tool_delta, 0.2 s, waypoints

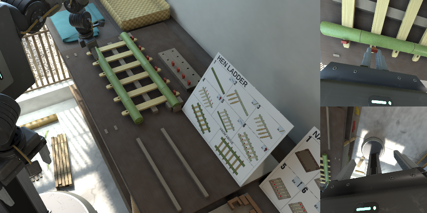R -296 669 388, 0 100 0, -48 0 -88, 110. L -304 1004 1249, 16 98 8, 46 0 -89, 15. Base. Camera 1092, 0 74 67, 100 0 0

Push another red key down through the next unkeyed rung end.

R501500500 L494498508500500500485
